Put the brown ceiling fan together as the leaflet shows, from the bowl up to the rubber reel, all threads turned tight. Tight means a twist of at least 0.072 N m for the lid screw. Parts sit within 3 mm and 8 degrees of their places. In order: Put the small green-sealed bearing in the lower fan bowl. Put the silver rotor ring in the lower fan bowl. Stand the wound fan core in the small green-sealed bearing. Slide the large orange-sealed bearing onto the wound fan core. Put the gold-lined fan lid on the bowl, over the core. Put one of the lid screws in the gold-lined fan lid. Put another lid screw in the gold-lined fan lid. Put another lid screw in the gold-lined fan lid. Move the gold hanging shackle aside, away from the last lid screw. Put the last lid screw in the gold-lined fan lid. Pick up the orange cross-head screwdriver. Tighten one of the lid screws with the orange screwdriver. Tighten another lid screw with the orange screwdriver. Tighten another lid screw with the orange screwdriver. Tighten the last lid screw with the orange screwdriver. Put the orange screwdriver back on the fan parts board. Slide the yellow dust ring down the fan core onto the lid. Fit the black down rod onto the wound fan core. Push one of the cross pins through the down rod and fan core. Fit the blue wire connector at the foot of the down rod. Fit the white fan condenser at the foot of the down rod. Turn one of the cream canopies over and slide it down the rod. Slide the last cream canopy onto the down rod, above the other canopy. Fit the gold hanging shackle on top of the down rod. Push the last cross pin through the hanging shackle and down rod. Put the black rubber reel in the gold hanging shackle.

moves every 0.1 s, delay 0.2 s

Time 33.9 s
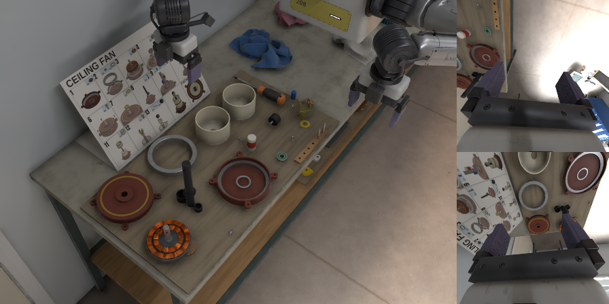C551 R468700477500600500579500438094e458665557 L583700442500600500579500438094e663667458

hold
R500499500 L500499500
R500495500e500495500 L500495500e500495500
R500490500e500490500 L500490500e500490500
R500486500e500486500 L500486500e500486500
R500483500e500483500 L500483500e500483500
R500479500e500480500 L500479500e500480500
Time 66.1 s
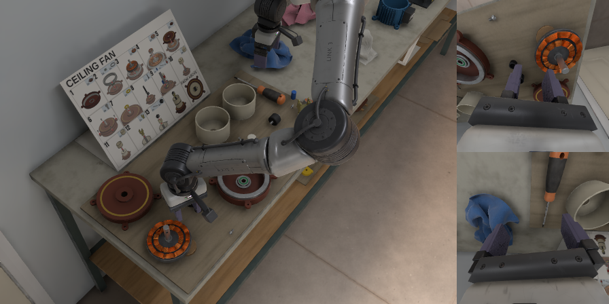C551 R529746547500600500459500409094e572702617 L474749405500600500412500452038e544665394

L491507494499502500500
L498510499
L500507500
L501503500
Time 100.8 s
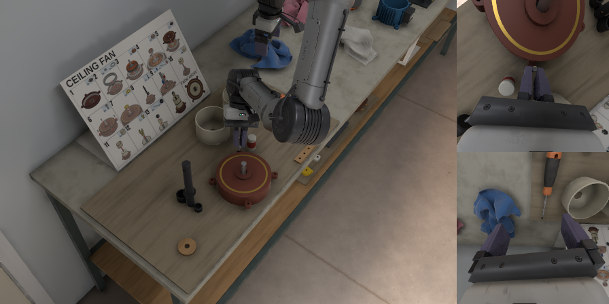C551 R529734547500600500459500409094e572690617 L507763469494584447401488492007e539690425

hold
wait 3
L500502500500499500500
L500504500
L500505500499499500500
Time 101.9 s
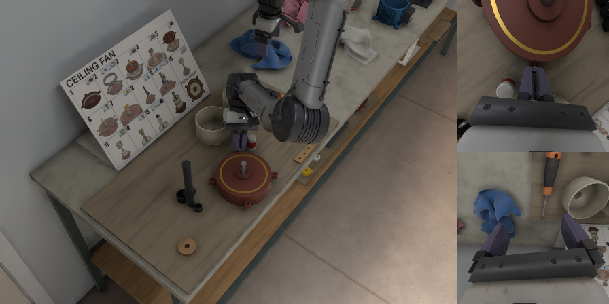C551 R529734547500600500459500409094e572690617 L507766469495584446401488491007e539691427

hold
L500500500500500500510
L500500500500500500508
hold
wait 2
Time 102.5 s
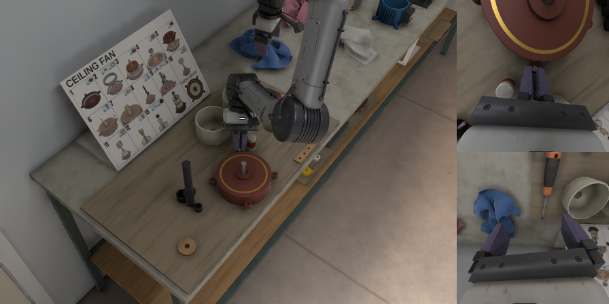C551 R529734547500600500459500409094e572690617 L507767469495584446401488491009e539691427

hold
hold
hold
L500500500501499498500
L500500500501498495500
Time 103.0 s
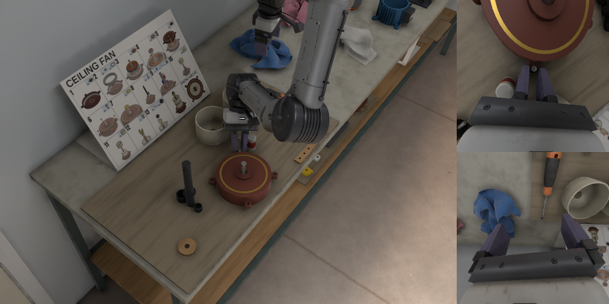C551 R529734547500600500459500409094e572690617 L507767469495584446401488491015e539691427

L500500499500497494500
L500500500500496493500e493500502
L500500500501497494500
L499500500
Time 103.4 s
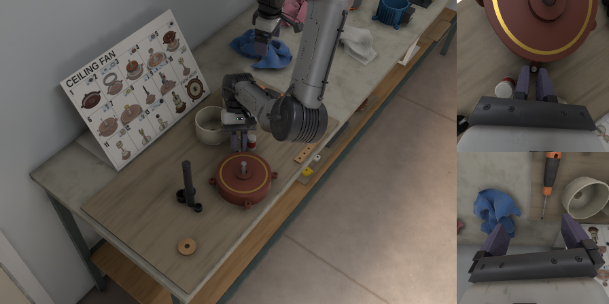C551 R529734547500600500459500409094e572690617 L507767469503585447401495487015e538691427

L500500500500499499500
hold
hold
L500500500500500500484
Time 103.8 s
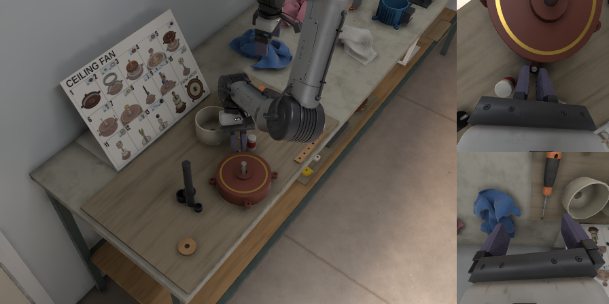C551 R529734547500600500459500409094e572690617 L507767469508585448401500485015e536691428

hold
hold
hold
hold
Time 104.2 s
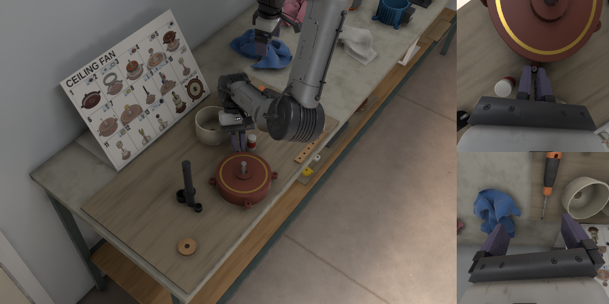C551 R529734547500600500459500409094e572690617 L507767469508585448401500485008e536691428

hold
hold
hold
L500501497500500500516
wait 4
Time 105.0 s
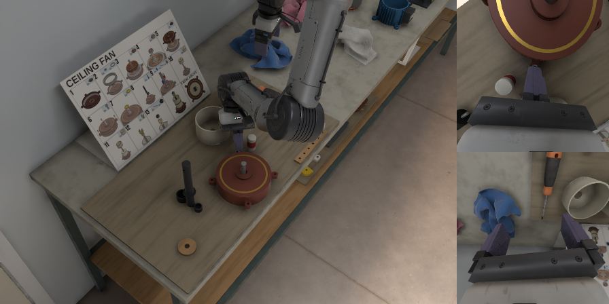C551 R529734547500600500459500409094e572690617 L507767470508585448401500485000e536691428

hold
hold
hold
hold
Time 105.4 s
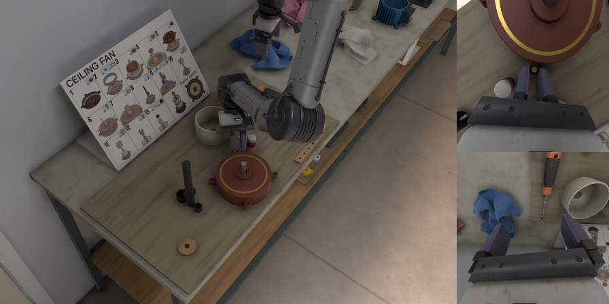C551 R529734547500600500459500409094e572690617 L507767469508585448401500485016e536691428

hold
L500490501
L502479501
L510474503500501500500
L520473507500502500500
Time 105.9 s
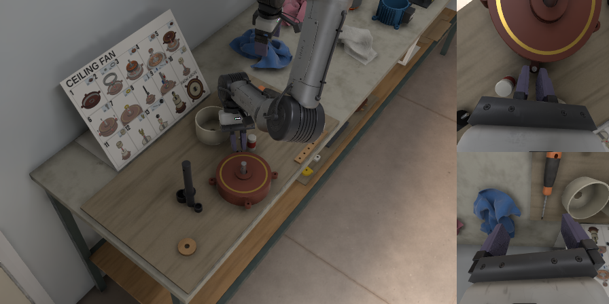C551 R529734547500600500459500409094e572690617 L507765469508585448401500485016e536691427

L534480513501503500500
L544490516501503500510
L550503518501503499500
L550513518501504500500
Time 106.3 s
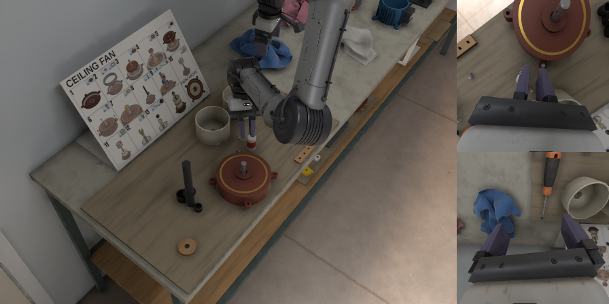C551 R529734547500600500459500409094e572690617 L515754472506585448401500487016e541689424

L548517518501504500500e519510512
L546518517501504500500
L535517513
L524515508500501500500
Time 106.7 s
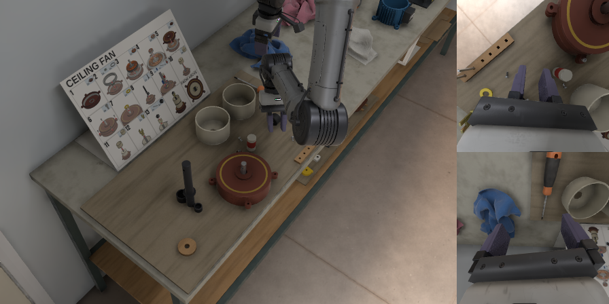C551 R529734547500600500459500409094e572690617 L537758480504586449400500493026e550693427

L511513504500501500500
L503511502
L499507500
hold
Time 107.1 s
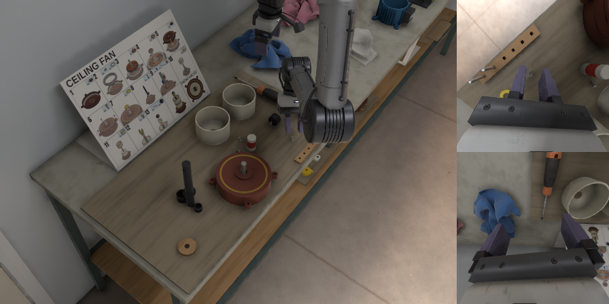C551 R529734547500600500459500409094e572690617 L548765484502586449400500496026e555696432

L500501500
hold
hold
hold
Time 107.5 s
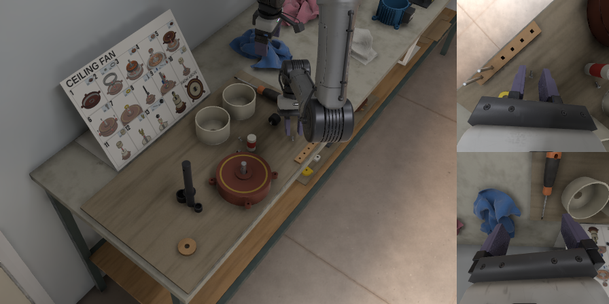C551 R529734547500600500459500409094e572690617 L548767484502586450400500496026e555697432

hold
L500504497500497499488
L501509495499494499500
L501511496499495500500
L500510500
L500506500
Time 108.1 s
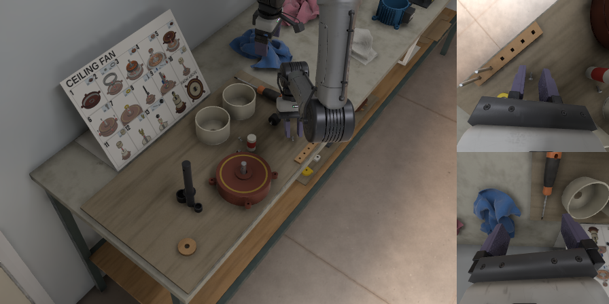C551 R529734547500600500459500409094e572690617 L548769483505586449400501492026e556697432

L500502500
hold
L500500501500500500486
hold
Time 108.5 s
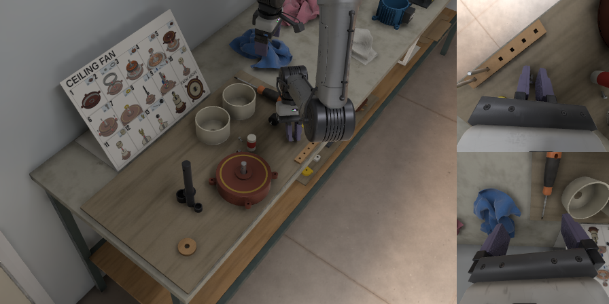C551 R529734547500600500459500409094e572690617 L548772483505586449401500490014e556697433

hold
hold
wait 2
L499492498501499501500
L498485496502497504500
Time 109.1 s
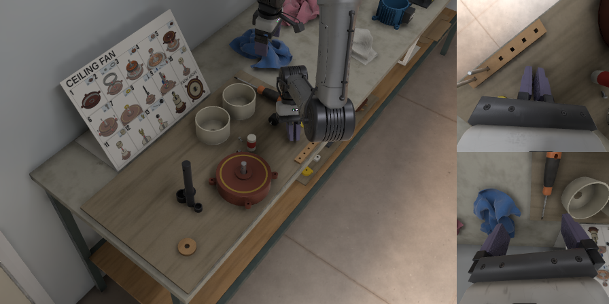C551 R529734547500600500459500409094e572690617 L548772483505586449401500490007e556697433

L496487489505492511500
L494492483508487519500
L493495478511484523500e517477470
L492496477514483524500
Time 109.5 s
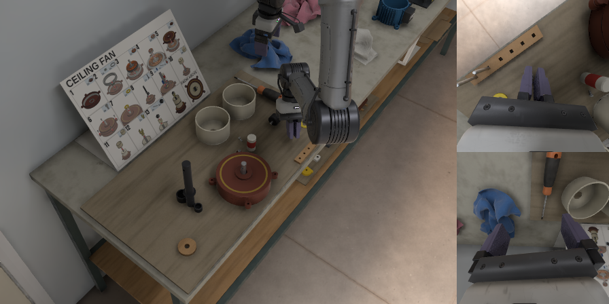C551 R529734547500600500459500409094e572690617 L547768482503587452401495486007e559694429

L491497477516482524500
L491497477517481523500
L491497477518481522500
L491496477519482521500
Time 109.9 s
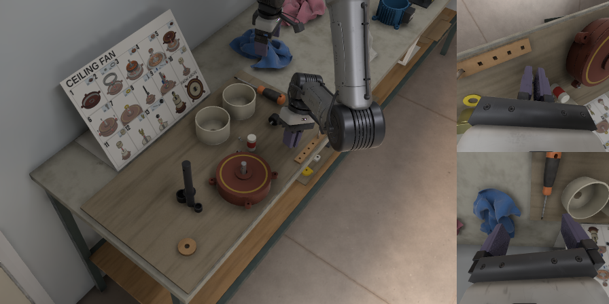C551 R529734547500600500459500409094e572690617 L543766471479593468418466455007e567683416

L492496477521482520500
L492496477522483519500
L491495477523483518500e512477487
L491495477524484517500
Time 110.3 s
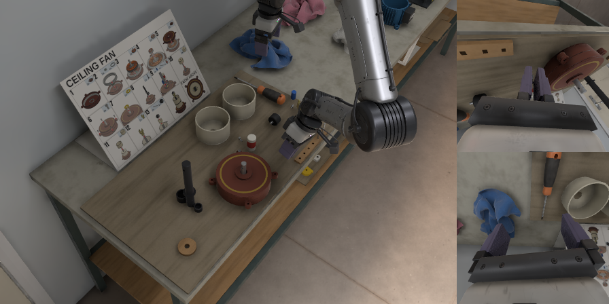C551 R529734547500600500459500409094e572690617 L540764462459590483444461427007e576671407

L492495477525485515500
L494496479524486513500
L495501485518490510500
L496506491511494506500
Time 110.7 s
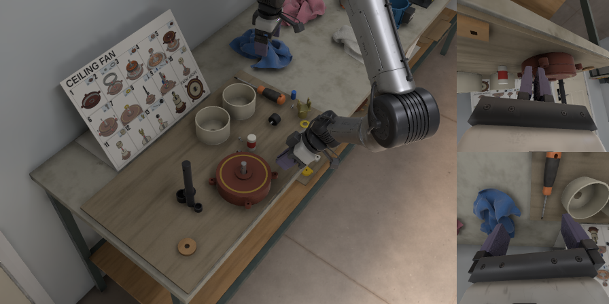C551 R529734547500600500459500409094e572690617 L536762451436577503476484404007e582662402

L498508497505497503500
L499509499
L500506500
hold
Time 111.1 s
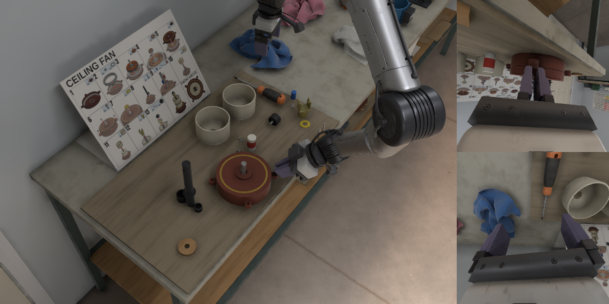C551 R529734547500600500459500409094e572690617 L534763446428569509487500401007e583662403

hold
hold
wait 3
L500503499
L500505499500499500500
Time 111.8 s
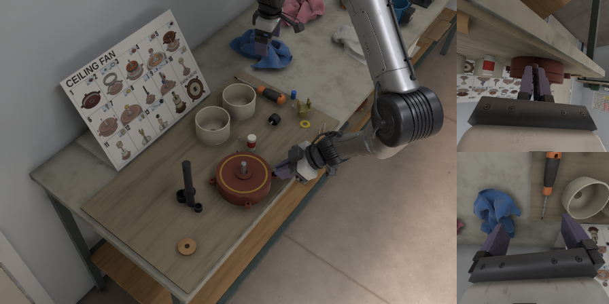C551 R529734547500600500459500409094e572690617 L534765446428569509487500401007e583663403

L500505500
L500505500
hold
L500502500
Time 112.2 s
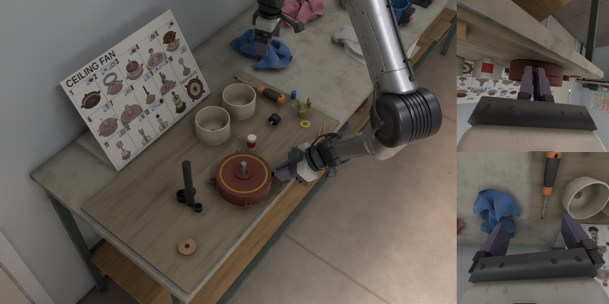C551 R529734547500600500459500409094e572690617 L534767446428569509488500401007e583664404

hold
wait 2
L499500500500500500510
L499500500500500500508
hold
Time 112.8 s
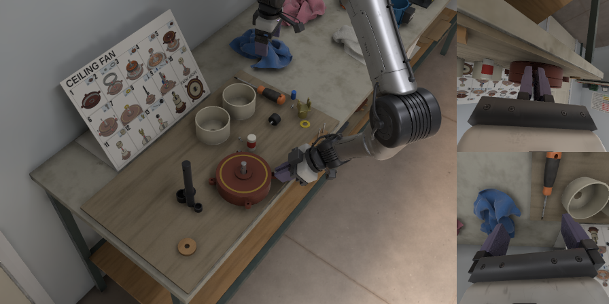C551 R529734547500600500459500409094e572690617 L534768446428569509488500401007e583665404

hold
hold
hold
hold
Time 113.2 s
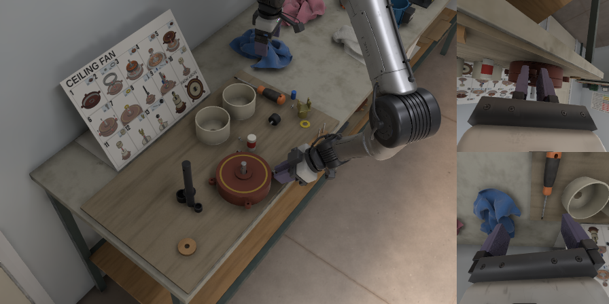C551 R529734547500600500459500409094e572690617 L534768446428569509488500401017e583665404

hold
hold
L500500500500498495504
L500499500500497488500
L500498500500496484500e491491492
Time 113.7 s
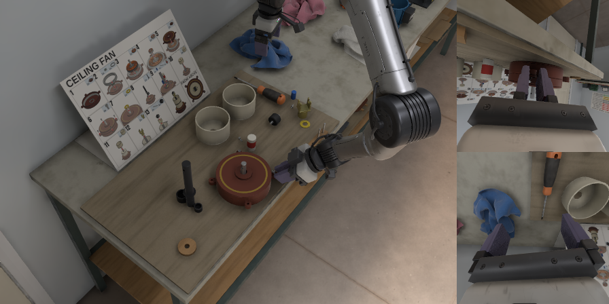C551 R529734547500600500459500409094e572690617 L534768446428569508489500401015e583665404

L501498500500495481500
L501498501500494480500
L501498501500494480500
L501498501500495481500
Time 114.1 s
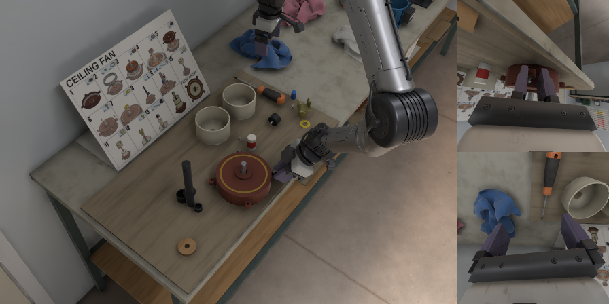C551 R529734547500600500459500409094e572690617 L534767446448585504496502400019e580662401

L501498501500495482500
L501499500500495483500
L500500500500495484500
L499500501500496485500
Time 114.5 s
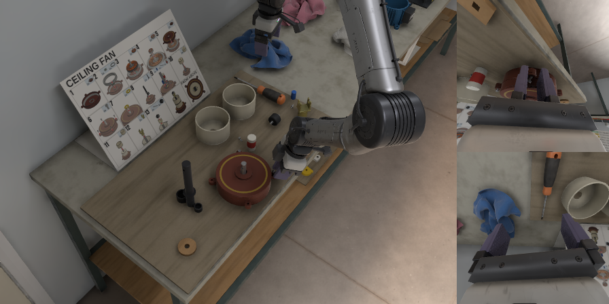C551 R529734547500600500459500409094e572690617 L535766446473596501505502400019e573660399

L499500501500497487500
L500500500500497490500e486501498
L500500500500498492500
L499500500500499495500
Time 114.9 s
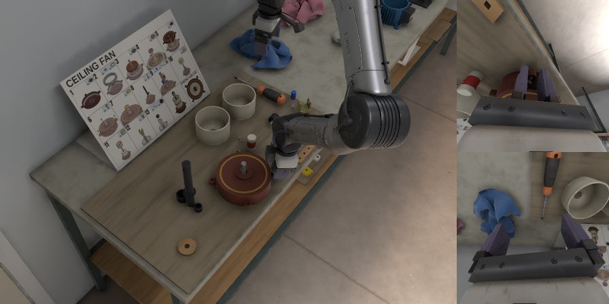C551 R529734547500600500459500409094e572690617 L534766447494600500510501401019e566660398

L500500500500499498500
L501500500500499499500
hold
hold
